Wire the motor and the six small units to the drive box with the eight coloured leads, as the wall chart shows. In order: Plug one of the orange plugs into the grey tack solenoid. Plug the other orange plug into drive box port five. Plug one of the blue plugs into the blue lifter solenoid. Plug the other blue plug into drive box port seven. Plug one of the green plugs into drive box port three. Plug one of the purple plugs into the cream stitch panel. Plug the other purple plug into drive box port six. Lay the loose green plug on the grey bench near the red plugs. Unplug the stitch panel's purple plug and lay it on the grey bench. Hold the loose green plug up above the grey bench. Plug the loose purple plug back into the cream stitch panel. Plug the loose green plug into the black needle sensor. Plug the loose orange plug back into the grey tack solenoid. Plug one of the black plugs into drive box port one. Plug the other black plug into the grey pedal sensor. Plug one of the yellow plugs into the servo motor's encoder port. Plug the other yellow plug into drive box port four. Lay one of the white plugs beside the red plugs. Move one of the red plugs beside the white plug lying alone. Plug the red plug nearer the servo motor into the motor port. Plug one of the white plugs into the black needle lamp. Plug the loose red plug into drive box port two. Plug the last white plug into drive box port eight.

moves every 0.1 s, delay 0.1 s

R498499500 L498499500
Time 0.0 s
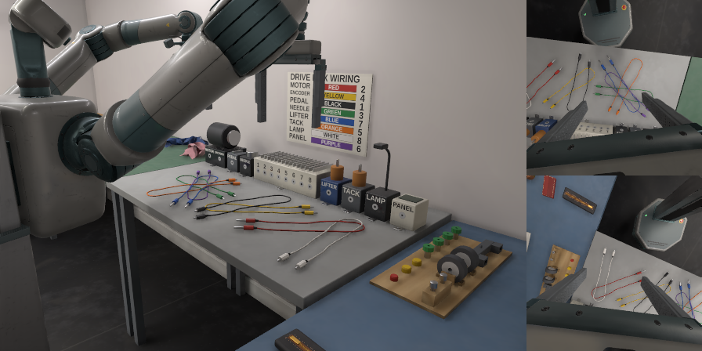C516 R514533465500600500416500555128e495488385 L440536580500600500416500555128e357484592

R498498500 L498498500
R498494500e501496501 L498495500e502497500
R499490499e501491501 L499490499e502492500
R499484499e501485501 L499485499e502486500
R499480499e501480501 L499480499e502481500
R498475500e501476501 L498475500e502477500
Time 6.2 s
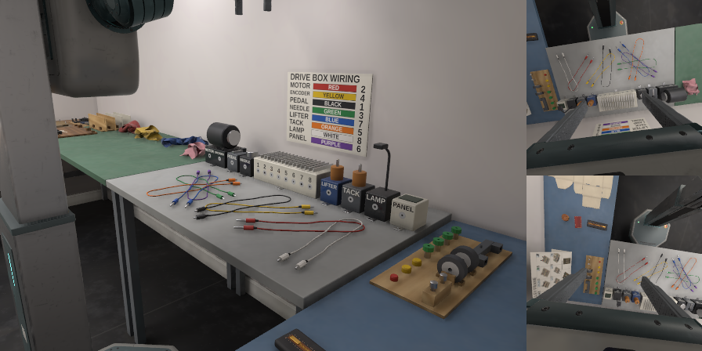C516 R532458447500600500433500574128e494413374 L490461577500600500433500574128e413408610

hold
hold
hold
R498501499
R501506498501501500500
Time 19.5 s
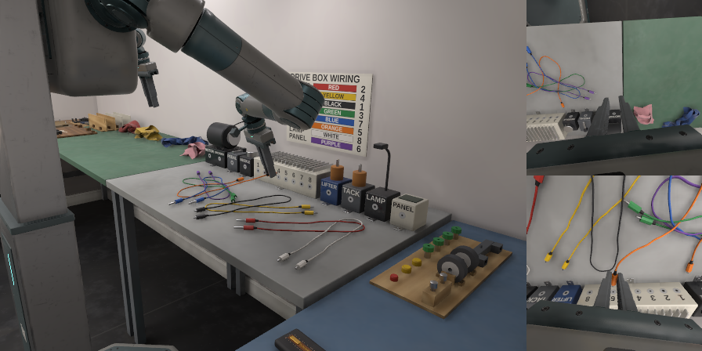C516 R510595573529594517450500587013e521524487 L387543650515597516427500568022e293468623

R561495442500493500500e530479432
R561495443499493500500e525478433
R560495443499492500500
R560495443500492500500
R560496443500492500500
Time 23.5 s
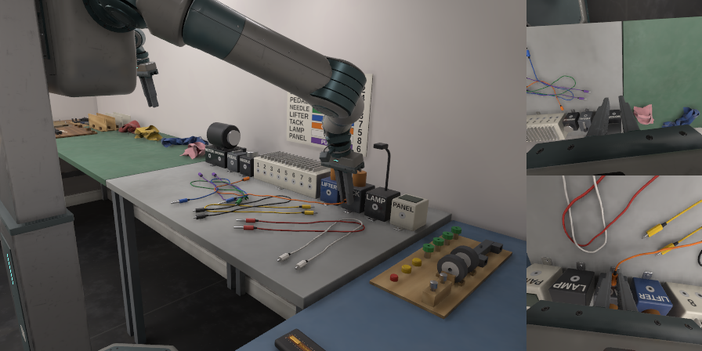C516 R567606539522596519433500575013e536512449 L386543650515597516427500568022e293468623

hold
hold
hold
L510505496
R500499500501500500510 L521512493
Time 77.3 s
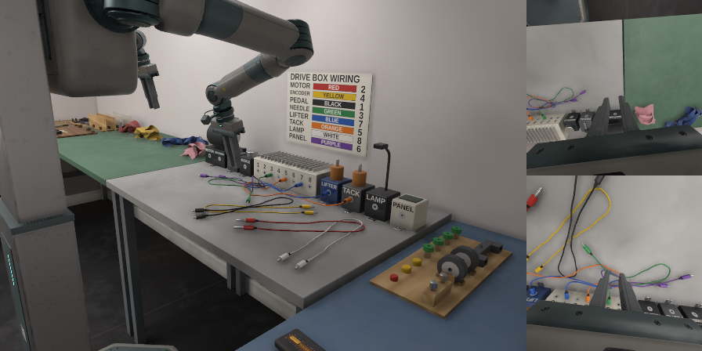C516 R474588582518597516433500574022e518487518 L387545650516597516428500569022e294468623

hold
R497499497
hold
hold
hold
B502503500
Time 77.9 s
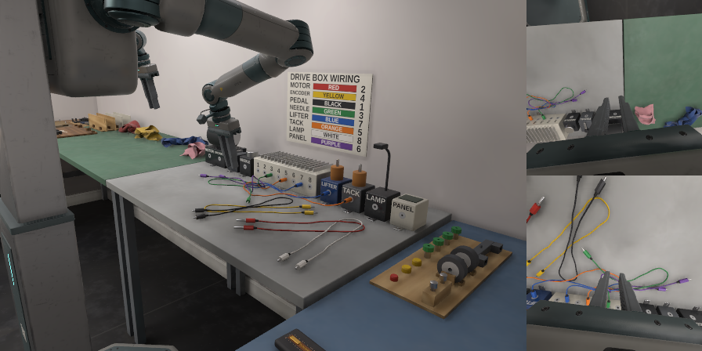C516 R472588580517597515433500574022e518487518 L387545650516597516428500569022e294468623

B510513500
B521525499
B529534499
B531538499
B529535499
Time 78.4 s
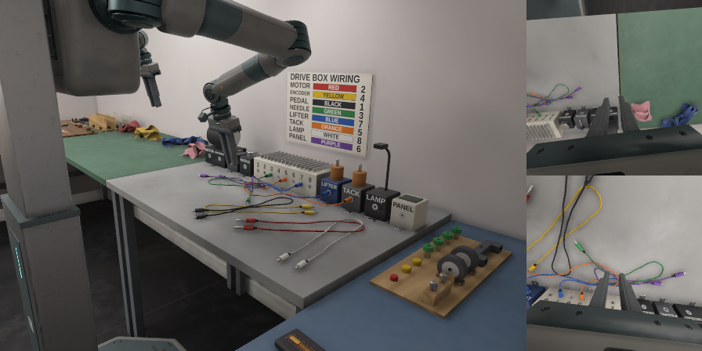C516 R472588591517597516433500574022e518487530 L387544661516597517428500569022e294468636

B521525499
R500496492 B510512499
hold
hold
hold
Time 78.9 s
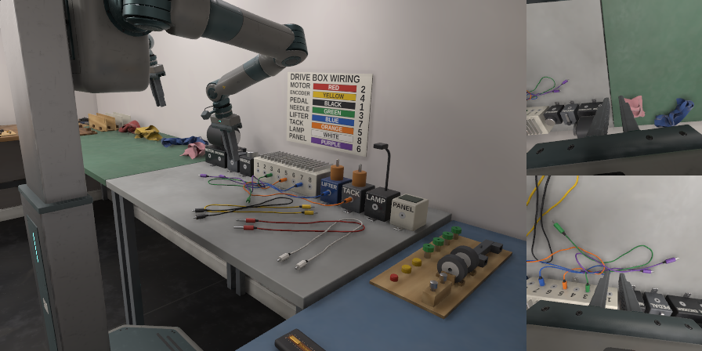C516 R472588606517597515434500575022e518487543 L387545677516597516428501569022e293468650

hold
hold
hold
hold
hold
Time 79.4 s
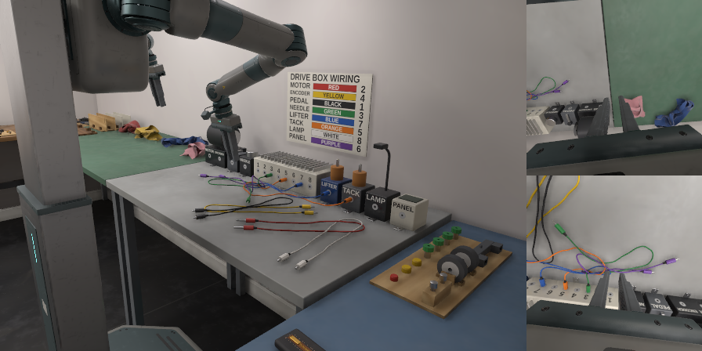C516 R471589606517597515433500575022e517487544 L387545677516597516428501569022e293468650

hold
hold
hold
hold
R498500501500509500500
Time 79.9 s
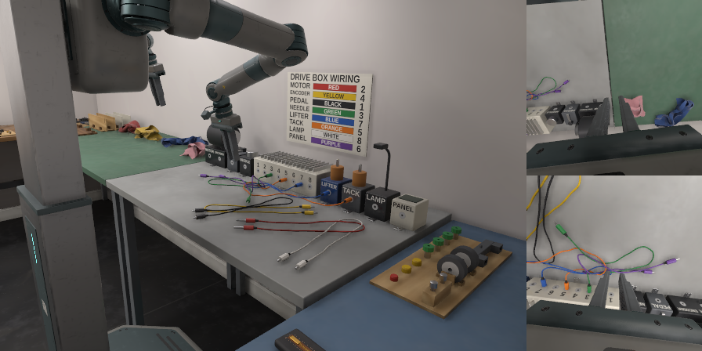C516 R472588606517597515434500575022e517487543 L387544676516597516428500569022e293468650

R495500502500520500500
R492501505500535500500
R489501508500546500500
R487502510501555500500
R485502511501561500500
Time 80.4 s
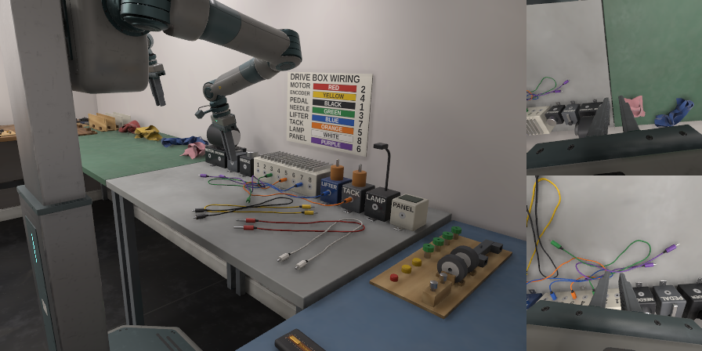C516 R470589608521597509461500592022e513491547 L387544676516597516428500569022e293468650

R485502511501564500500
R484502511500565500500
R484502511500565500500
R484502512500565500500
R485502512501565499500
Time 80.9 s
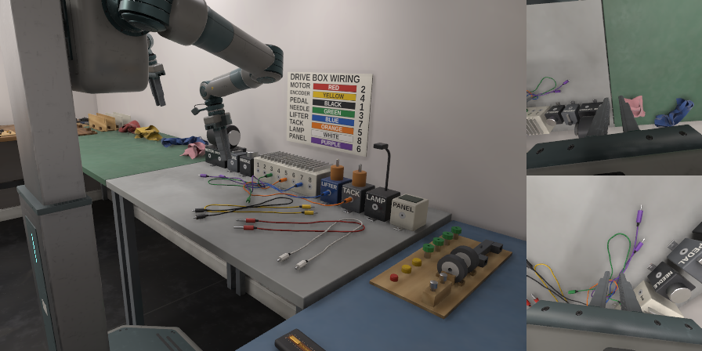C516 R463590613518597487556500583022e498502556 L387545676516597516428500569022e293468650

R484503512501565499500
R484503512501565499500
R484503512500566500500
R484503512500566500500
R484503512501566500500
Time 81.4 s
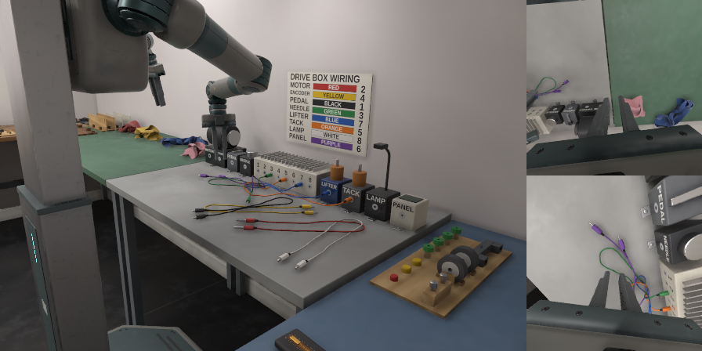C516 R457591618503597478599500514022e491508558 L387545676516597516428500569022e293468650

R484503512501565500500
R485502512501565500500
R484503513500566500500
R483503514500566500500
R479506517500566500500e495523489
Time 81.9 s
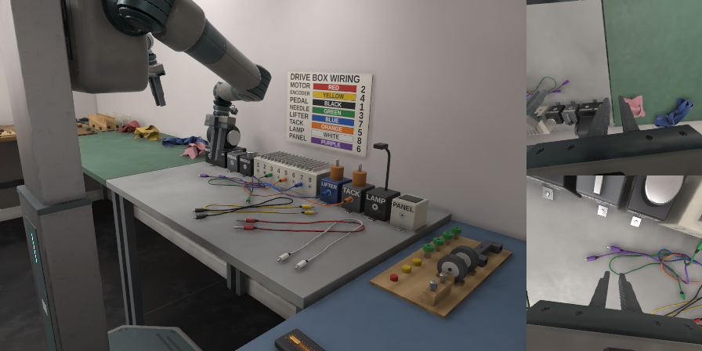C516 R451593624484598485570500428022e491514555 L387545676516597516428500569022e293468650

R477508520501564500500e490524491
R475510521501558500500e484523495
R476509521501550500500
R480507517500538500500
R485505512500527500500
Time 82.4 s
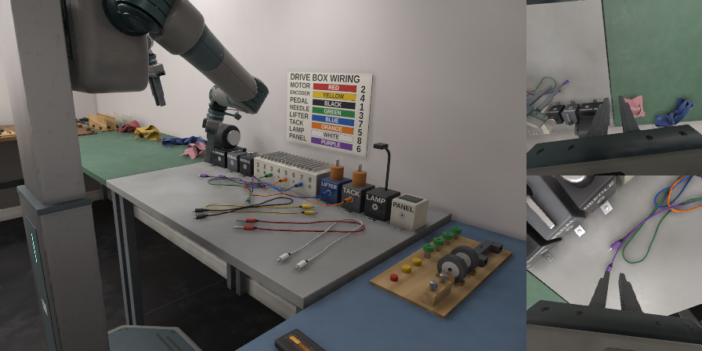C516 R441597632478598502491500400022e487523551 L387544676516597516428500569022e293468650

R491503506500516500500
hold
hold
R500498499501500500500
hold
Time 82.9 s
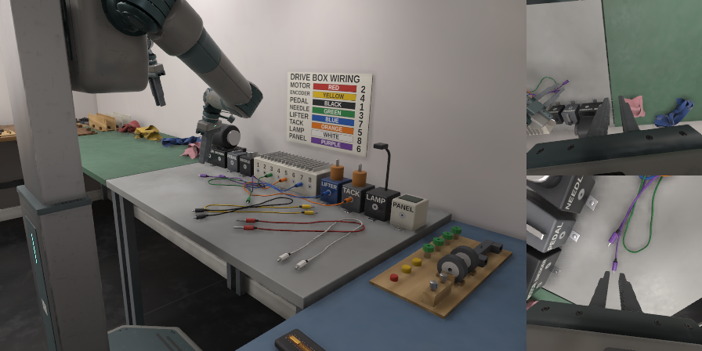C516 R437598636479598507466500406022e484526552 L387545676516597516428500569022e293468650

hold
R501508498
R501517498500499500500
R501528498
R501532498
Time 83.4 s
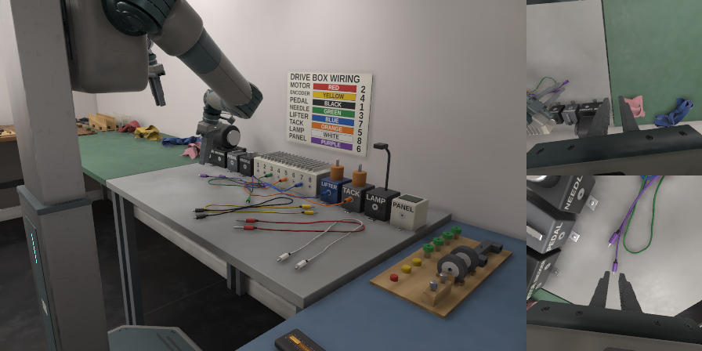C516 R438601636479598508467500406022e483527551 L387545676516597516428500569022e293468650

R501530498
R500525499
R500518499501499500500
R500512498
hold
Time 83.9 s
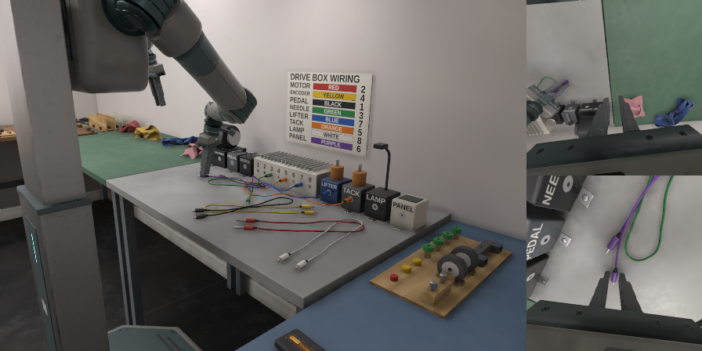C516 R438612636479597507468500405022e479530551 L387545676516597516428500569022e293468650

hold
R500500499
R500499499500500500478
hold
hold
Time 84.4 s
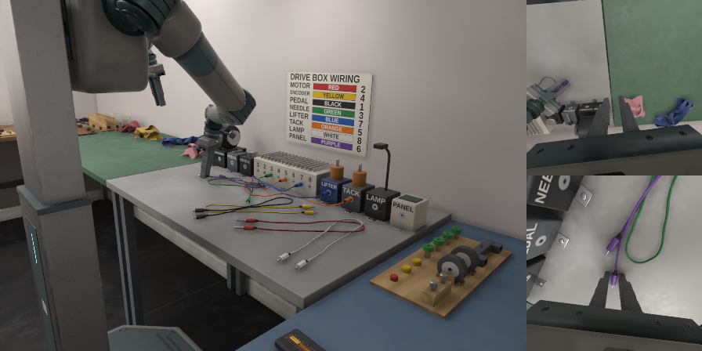C516 R438614636479597507468500405018e478531551 L387545676516597516428500569022e293468650

hold
hold
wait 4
R501499498
hold
hold
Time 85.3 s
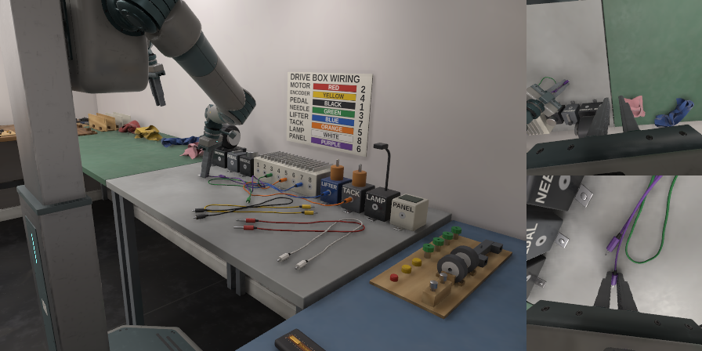C516 R438614636479597507468500405013e478531551 L387545676516597516428500569022e293468650

hold
R501487497
R504475494
R511460489500497501500
R518453481500491502500
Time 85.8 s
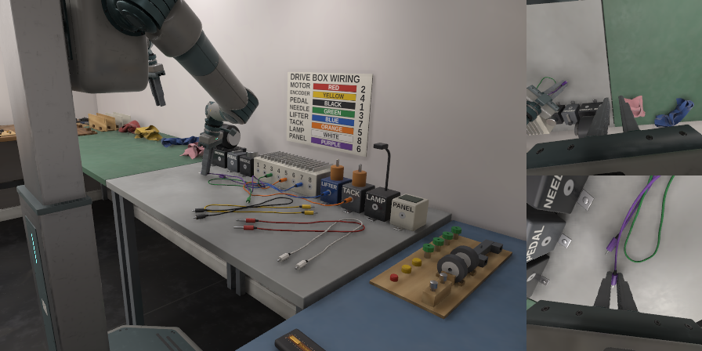C516 R439609635479597508468501405013e480530550 L387545676516597516428500569022e293468650

R532459468500479502500
R544471456500467501500
R553484448499458501500
R556491444499453501500
R558495443499452501500
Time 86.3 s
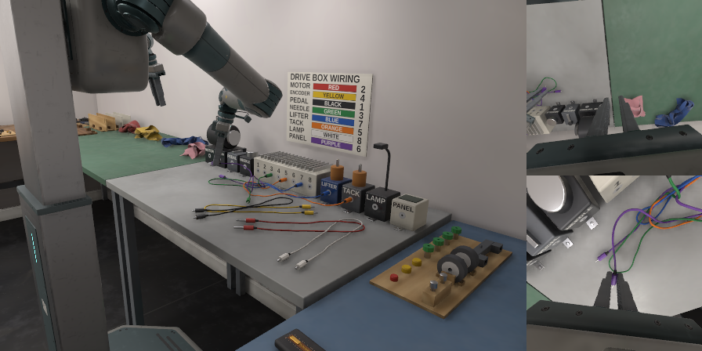C516 R454597620477597500505501400013e498524542 L387545676516597516428500569022e293468650

R558497442499451501500
R558497442499451501500
R558497442499451500500
R559497443499451500500
R559497443499452500500
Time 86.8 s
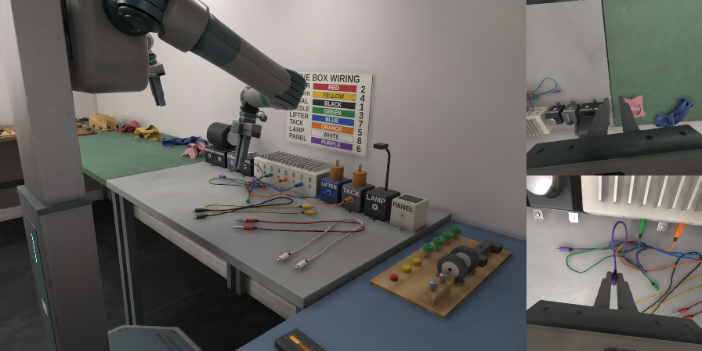C516 R478596598482597485568501427013e515517529 L387545676516597516428500569022e293468650

R559497443499452500500
R558497443499452500500
R558497443499452500500
R558497443499452500500
R559497443499452500500
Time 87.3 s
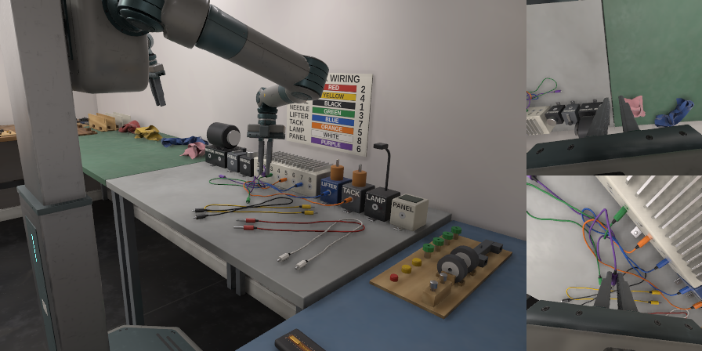C516 R503595575497597476599500487013e528509514 L387545676516597516428500569022e293468650

R559497443499451500500
R559497444500451500500
R558497444500452500500
R558497444500452500500
R558497443499452499500
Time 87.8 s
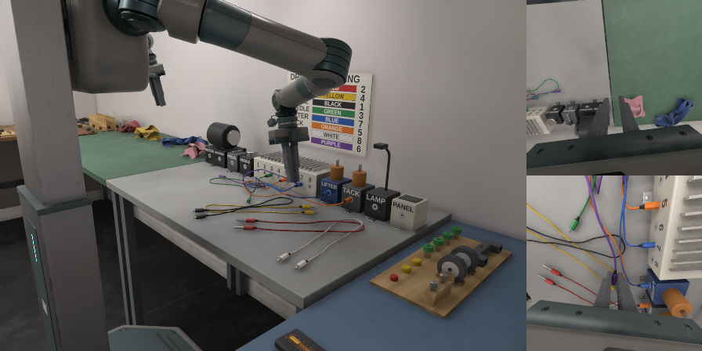C516 R530594550514597481581500559013e540498486 L387545676516597516428500569022e293468650

R558498443499452499500
R558497444499452500500
R558497444500452500500e500472430
R558497444500452500500
R557497444500452500500
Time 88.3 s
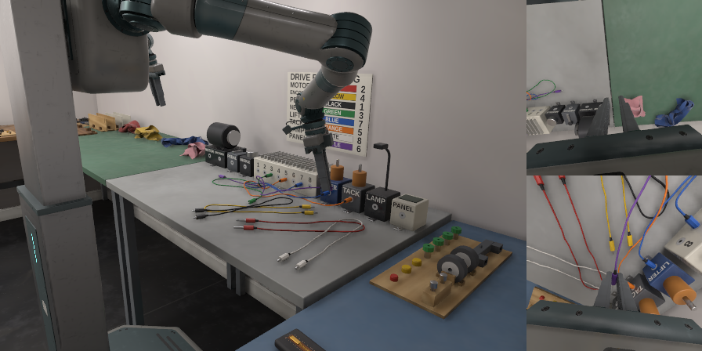C516 R552593530523597492532500595013e542489463 L387545676516597516428500569022e293468650

R555497446500453499500
R552497448500456499500e488479449
R550497451500458499500e488480457
R548499456500461499500
R546504460500464499500
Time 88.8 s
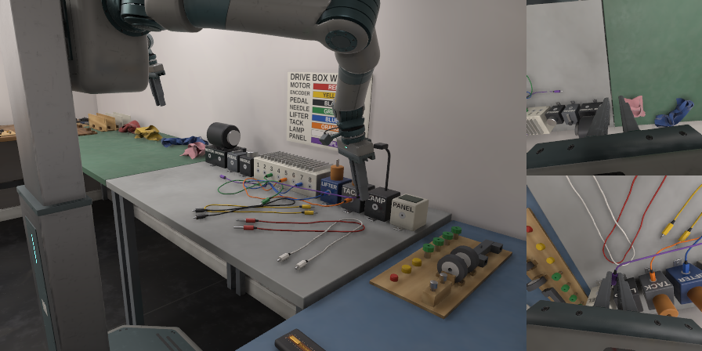C516 R573593509523597508469499595013e538480438 L387544676516597516428500569022e293468650

R544508464500467499500
R541516472499473499500
R534527485499482499500
R525532499499490499500
R516529505
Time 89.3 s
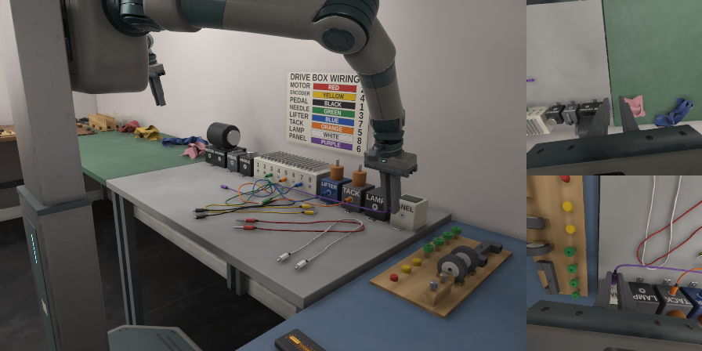C516 R590599499518597516435499576013e536480434 L387544676516597516428500569022e293468650

R509520506
hold
hold
hold
hold
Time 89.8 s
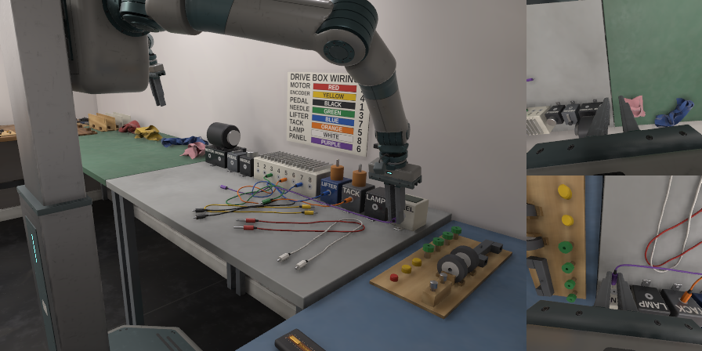C516 R593606500519597516434500575013e538485441 L387544676516597516428500569022e293468650

hold
hold
R500499501
R501499503
R501499505
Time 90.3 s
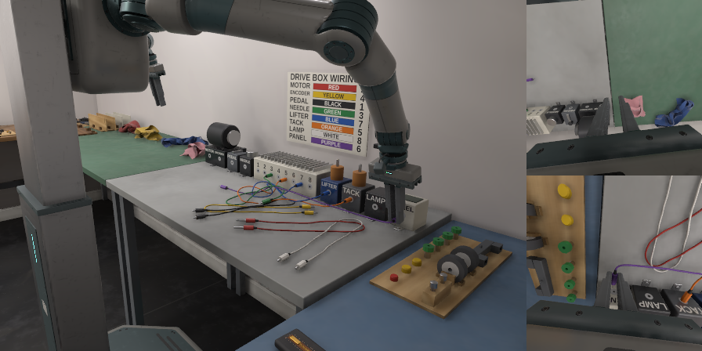C516 R593606501518597516434500575013e538485441 L387544676516597516428500569022e293468650

R501499507
R501499507
R503499505
R504499504
R504499503
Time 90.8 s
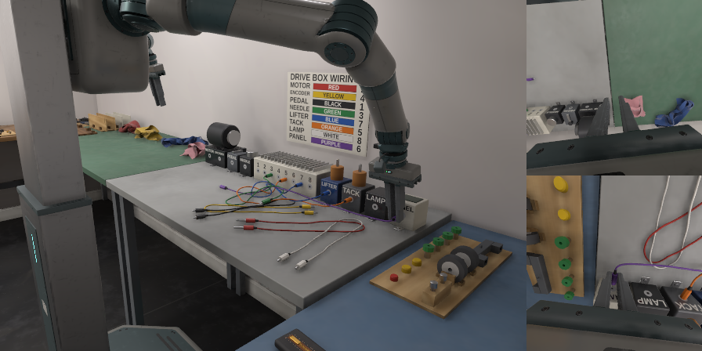C516 R594606503518597516434500575013e538486443 L387544676516597516428500569022e293468650

R504499504
R505499504
R506499505
R506499505
R507499506
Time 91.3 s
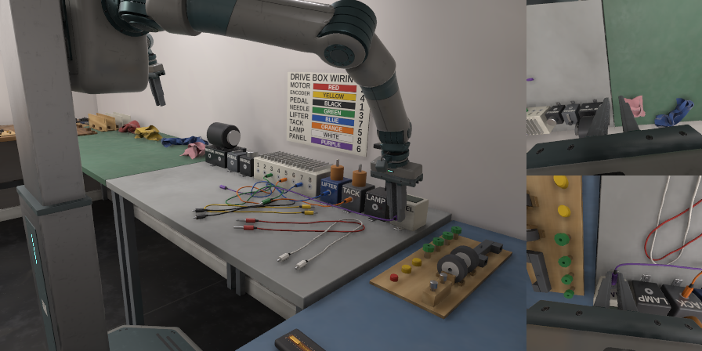C516 R596606505518597516434500575013e539487446 L387544676516597516428500569022e293468650

R506499505
R508499506e503501511
R509499507
R509500508
hold
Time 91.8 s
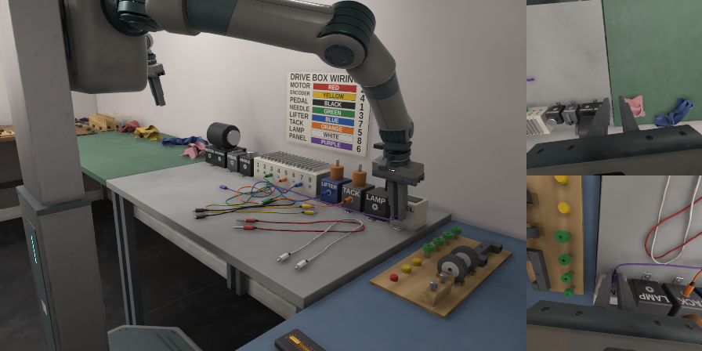C516 R597606506517597515434500575013e539487448 L387544676516597516428500569022e293468650

R500500500500500500500
R500500500501500499500
hold
hold
hold
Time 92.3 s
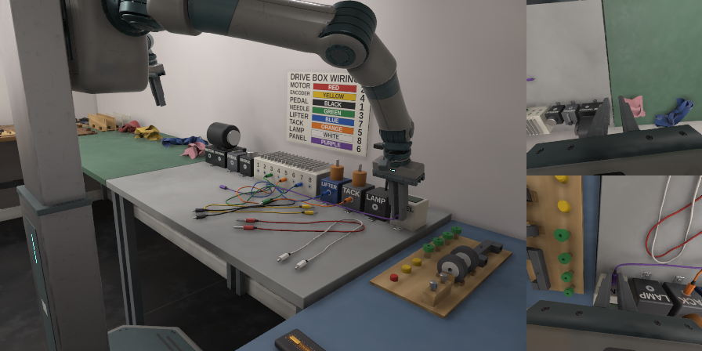C516 R597606506518597515434500575013e540486448 L387544676516597516428500569022e293468650

hold
R501499501501500499500 L506504491500496500500
R500499501502500499510 L515510483500490500500
L526518471500484500500
R499498499 L534524462500478500500
R494492494 L541529454500474500500
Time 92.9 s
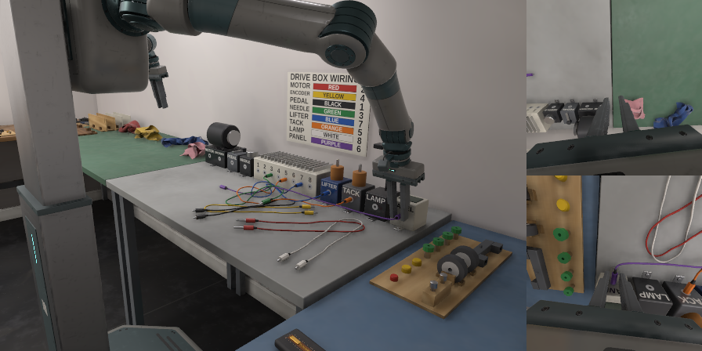C516 R597606506518597517434500575023e539486447 L393548671514597518420500560022e302465656

R487482489 L544532449500472500500e586491539
R478469482 L547534446500470500500e600498537
R471458478 L547535445500469499500e606507530
R464449479500501500500 L547535444500469499500e610518521
R458443482 L547535445500469499500e608527511
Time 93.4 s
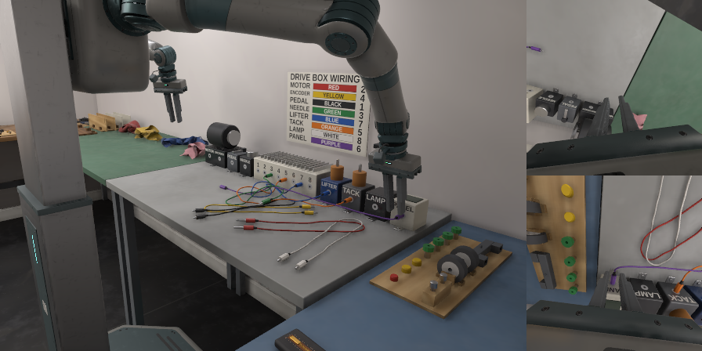C516 R592598501519597517434500575023e537480437 L410561653506597522404499528022e333464668

R454439485499502501500 L548535445499469499500e605533501
R453438487499503501500 L548535445499469499500e600537492
R452437488 L548535446499469499500e594541483
R452438489500503501500 L548535446500469499500e587542477
R452438488500503501500 L547535446500469499500
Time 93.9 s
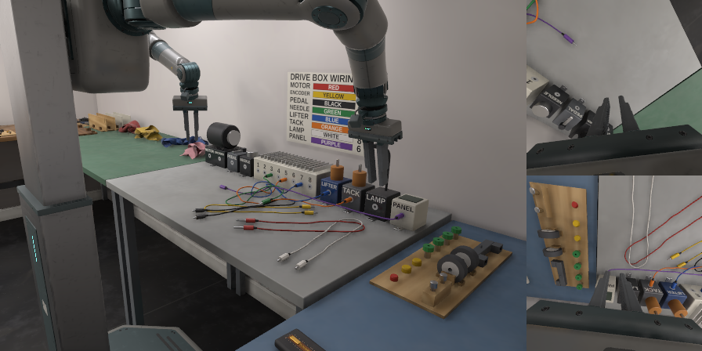C516 R575574495520597516436500577023e527470416 L430575630496597522401499484022e376477669

R453439489500503502500 L548535445500469499500
R457444490 L547535446500469499500
R463452492499502501500 L547534447500470499500
R472464494 L542531452500473499500
R480474496 L536526459500477499500
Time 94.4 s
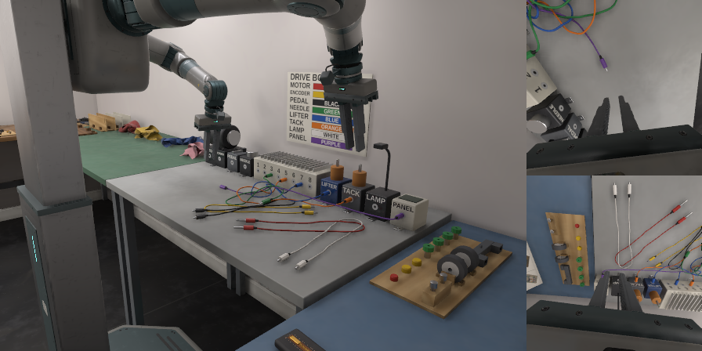C516 R557550491520597515439500579023e516469401 L450590608486597519418499443022e406496655

R487485497 L526519470500482499500
R493492499500500501500 L518513479500488498500
L509507489500493498500
L504503494
hold
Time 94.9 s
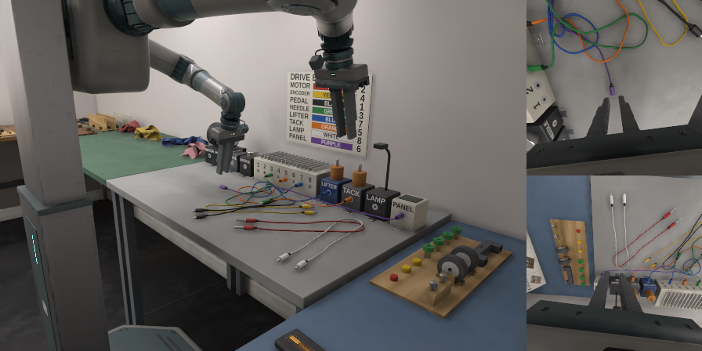C516 R552544489519597515440500580023e513469399 L462598596483597515435500424022e417506644

hold
hold
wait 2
R497499501 L498499502
L498500503
hold
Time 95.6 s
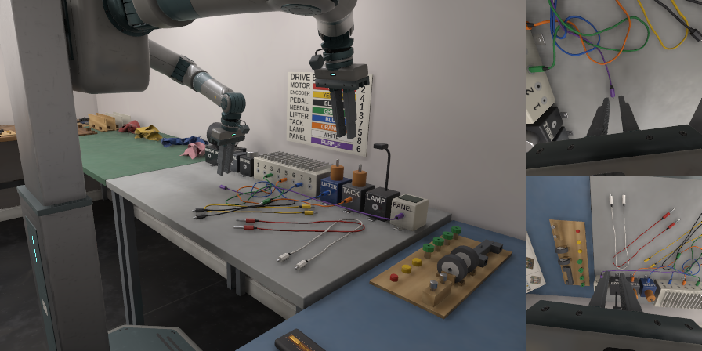C516 R552544489519597515440499580023e513469399 L462599596483598515435500424022e418506644

R497498501
hold
hold
hold
L499507501500502500500
L499517501500504500500
